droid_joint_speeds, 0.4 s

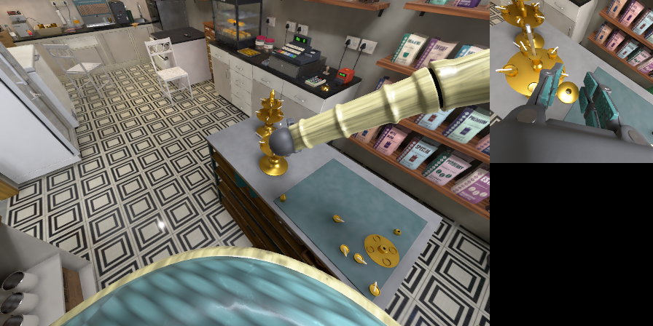R joints 119 11 52 118 51 73 127, 732 63 1131, 78 -10 -62, -12 -99 1, 40. Torso joints 795. Base. Camera 123 30 1642, 62 26 -74, 39 -92 0

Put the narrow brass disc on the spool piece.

[0.06, -0.10, 0.11, -0.41, 0.19, -0.30, -0.44, 0.70, 0.002, 0.000, 0.000, 0.000]
